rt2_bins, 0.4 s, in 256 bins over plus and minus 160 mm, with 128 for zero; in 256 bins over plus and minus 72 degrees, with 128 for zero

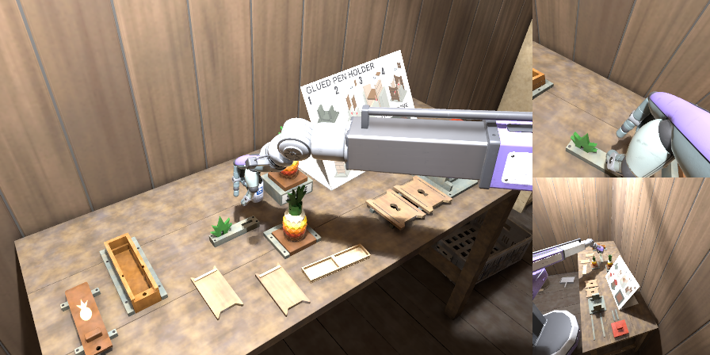R 522 662 127, -9 27 -96, 96 29 0, 6, tips 15 30 122, 15 66 123, 6 37 86, -8 31 78, -18 33 70. Base. Camera -199 818 756, 75 -23 -62, -29 -96 -1

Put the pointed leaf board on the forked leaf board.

0 132 138 116 127 128 127 237 128 128 128 128 128 128 128 128 128 128 128 128 128 128 128 128 128 128
